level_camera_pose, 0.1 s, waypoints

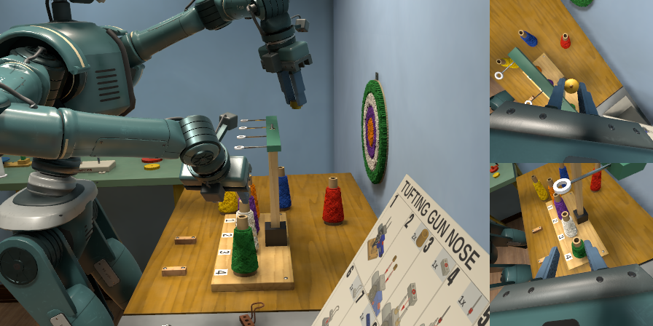R -43 301 905, 18 67 72, 97 0 -24, 48. L 101 155 1104, 24 96 18, 58 1 -82, 25. Base. Camera 494, -1 26 97, 100 5 0
R489575476518567572597500476048 L525539526524596518558501418025 B500500500

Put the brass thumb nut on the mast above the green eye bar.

R489575476517567572597501477048 L518541514523595519563500422021
